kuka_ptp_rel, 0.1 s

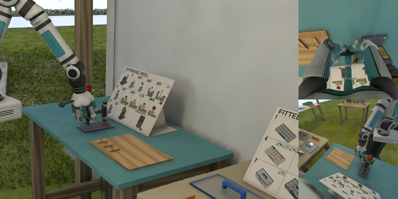R joints 39 12 133 22 25 -78, 416 -236 78, 25 0 -97, 91 34 24, 23, tips 0 -16 142, 15 -5 142, 16 21 145, -10 13 142, -25 -9 146. Torso joints 675. Camera -685 -1595 655, 72 64 -26, 67 -74 4

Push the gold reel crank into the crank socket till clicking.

PTP_REL {A1 -0.65, A2 0.14, A3 0.13, A4 0.07, A5 -0.52, A6 0.45}
GRIP(7.8)
SET_index({index_x 0.0, index_y 1.0, index_z 1.0})
